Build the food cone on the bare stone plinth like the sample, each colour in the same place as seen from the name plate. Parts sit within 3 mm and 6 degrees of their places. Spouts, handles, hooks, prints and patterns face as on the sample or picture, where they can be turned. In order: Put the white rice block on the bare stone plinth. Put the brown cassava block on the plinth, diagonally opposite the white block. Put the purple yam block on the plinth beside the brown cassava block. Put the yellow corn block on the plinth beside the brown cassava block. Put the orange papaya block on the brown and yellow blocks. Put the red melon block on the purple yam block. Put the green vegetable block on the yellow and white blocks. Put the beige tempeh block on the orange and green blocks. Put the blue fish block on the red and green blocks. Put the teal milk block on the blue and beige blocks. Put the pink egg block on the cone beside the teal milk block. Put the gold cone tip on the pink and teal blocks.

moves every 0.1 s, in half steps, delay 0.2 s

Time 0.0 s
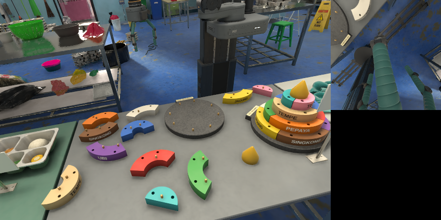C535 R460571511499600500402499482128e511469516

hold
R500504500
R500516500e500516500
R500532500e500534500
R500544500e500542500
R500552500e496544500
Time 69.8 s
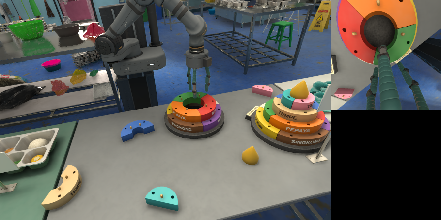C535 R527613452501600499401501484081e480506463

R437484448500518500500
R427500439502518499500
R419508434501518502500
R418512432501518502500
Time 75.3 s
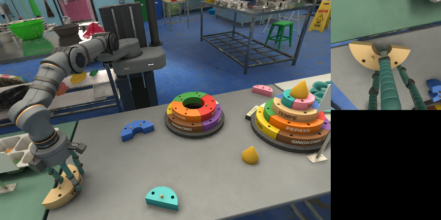C535 R402636350500600501432500574064e411547406

R561458544500440500500
R570462549500436500500
R572466553500432500500
R572466553502432499500
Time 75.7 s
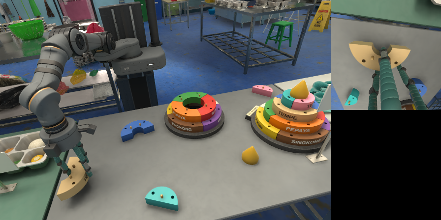C535 R412627357500600499411500546064e414532412

R571466551502432499500
R573468550502430499500
R573468550502430499500
R573466550500432500500e532468541
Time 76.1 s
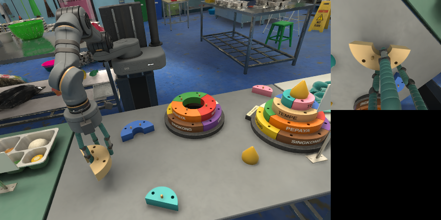C535 R428620368500600499400500495064e422519420

R571466551500432500500
R571468551502432499500
R573470552502430499500
R575476551500430500500
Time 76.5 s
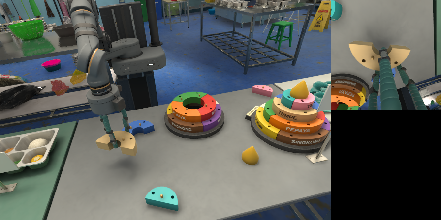C535 R444613379500600499417499445064e429511429

R575480551500432500500
R576484553500432500500
R576490553500432500500
R576492553502430499500
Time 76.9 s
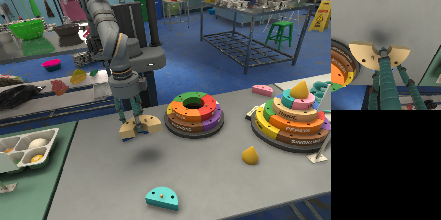C535 R460608391500600499457499410064e437505437

R576490553502430499500
R576490553500430500500
R576490553499430498500
R576490553499432498500
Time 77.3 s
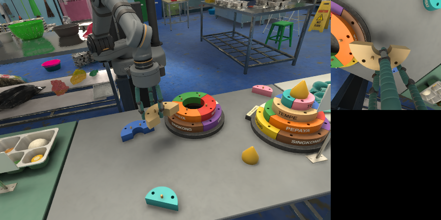C535 R477606402500600499509499400064e446502443

R574490554500432500500
R573492550500434500500e539504521
R570498549500438500500
R555506540500448500500
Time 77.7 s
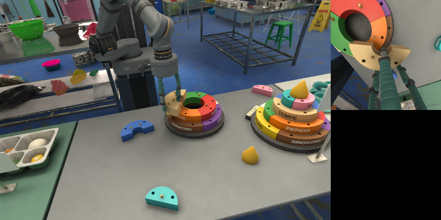C535 R494604414500600498559498419064e455500448

R540514529499462498500
R524518516501478497500
R509516507502490499500
R503508501
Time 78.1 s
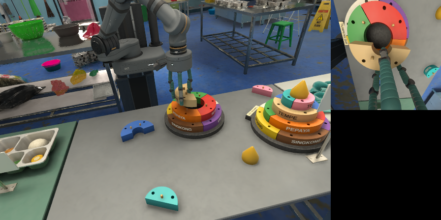C535 R507605423501600498586498449064e463502451

R500502500
R498500501
hold
hold
hold
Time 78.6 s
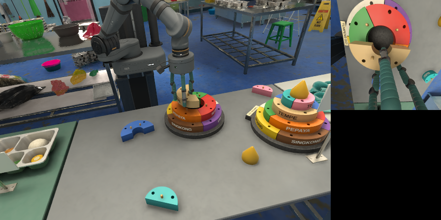C535 R508607424501600499588499452064e465503451

R498508501498500501500
R497516503
R497516503
R498512501500502500500
R500512500
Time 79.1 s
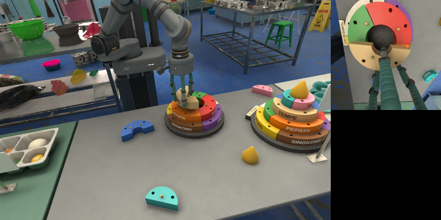C535 R508609424500600498588499452064e465504451

R500514500
R500512500
R500508500
R500504500
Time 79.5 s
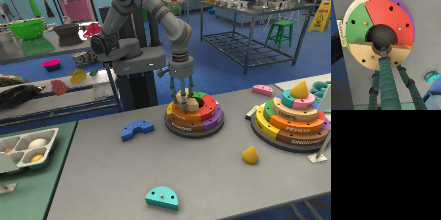C535 R508613424500600497588498452064e466505451

hold
hold
R500502500498500501514
hold
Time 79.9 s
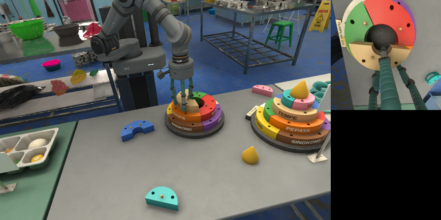C535 R508614424500600498588499452064e467506450

hold
R500500500499498498500
hold
R500500500500500500500
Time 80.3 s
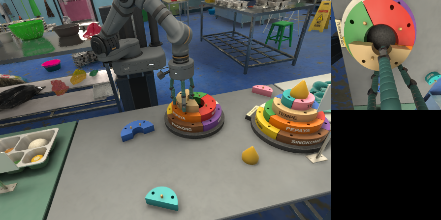C535 R508614424500600498588499452076e467506450

R500500500
hold
hold
R500488500
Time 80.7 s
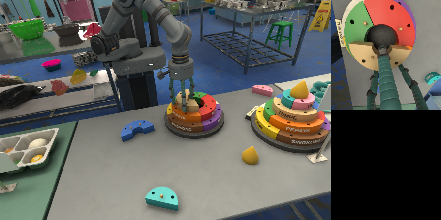C535 R508614424500600497588498452078e467506451

R500476500
R500456500500498500500
R497440499500494500509
R484436498500490500500
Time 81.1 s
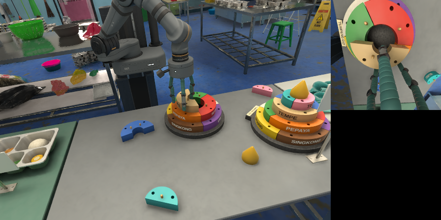C535 R508611424500600497588498452078e466504451

R467444499503488501500
R442464496503486501500
R420488496501486502500
R405504496501486502500
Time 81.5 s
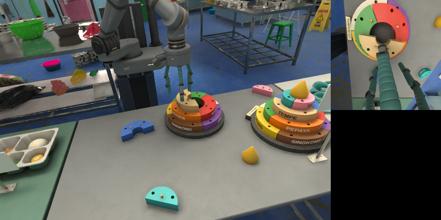C535 R504598424501600498591498458087e459498454

R400516494502484499500
R400528494502484499500
R403538495501486502500
R410548496501486502500e456510499
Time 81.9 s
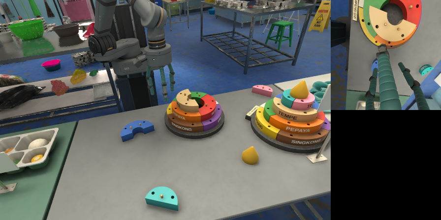C535 R484598423501600499595499469087e446493456

R413556495501486502500
R413560495501486502500
R420562494500486500500
R436560496500490500500
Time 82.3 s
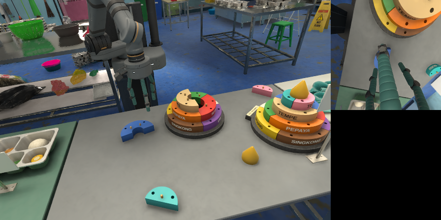C535 R464609422500600499598499480087e436495455

R454550498500494500500
R473538498501496502500
R487526499
R497512499498498501500
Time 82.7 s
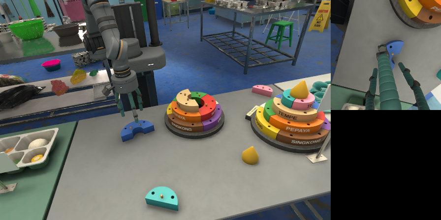C535 R449622421501600500599499488087e432500450

R501504502
hold
R500500500
hold
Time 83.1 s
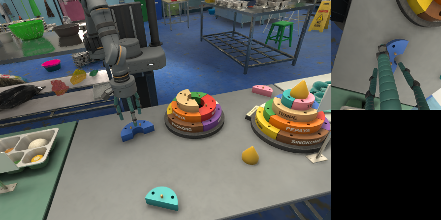C535 R448625421500600500599500490087e432502448

hold
R502520499
R506540498
R506550498
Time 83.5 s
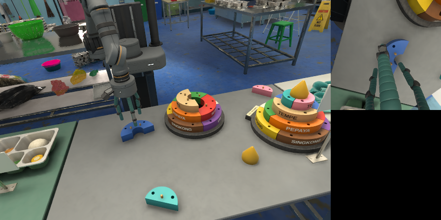C535 R448625421500600500599500490087e432502448

R502546499500500500460
R500532500500500500460
R500518500500500500460
R500508500500500500460
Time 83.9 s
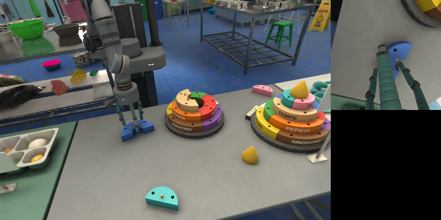C535 R448635421500600500600500490087e435509443

R500504500500500500460
R498502501500500500460
R498502501500500500490
R498502501500500500490
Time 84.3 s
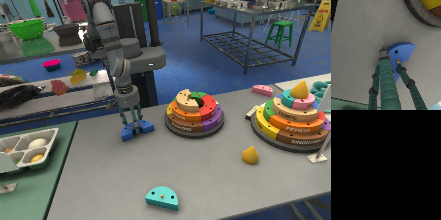C535 R449637421500600500600500490064e436510442

R500502500500500500490
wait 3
R500492500500502500500
R505480502500506500500
R519462503500514500500
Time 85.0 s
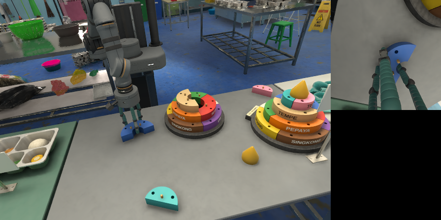C535 R448637421500600500600500490064e436510442

R535448505500522500500
R553436508500534500500e512466534
R567432511500544500500e516466539
R573432513500548500500e519470535
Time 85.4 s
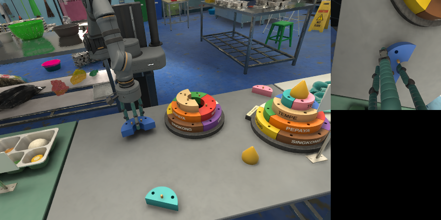C535 R452630421500600500598500480064e437505445

R579432513500550500500
R579434513502552499500
R579434513500552500500
R579436513500552500500
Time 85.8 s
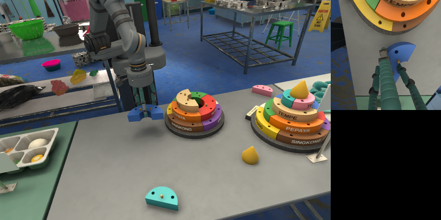C535 R468615424500600500584500446064e441498453

R580440515500552500500
R582452514499550498500
R588464513499552498500
R593482516500552500500
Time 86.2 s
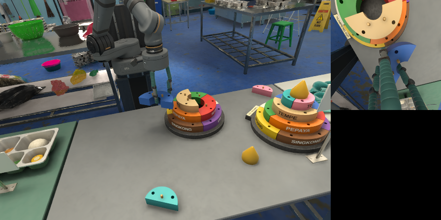C535 R485601427499600500557500418064e447495457

R598494516500552500500
R602502516499552498500
R602506516499550498500e571534494
R596510517497548499500
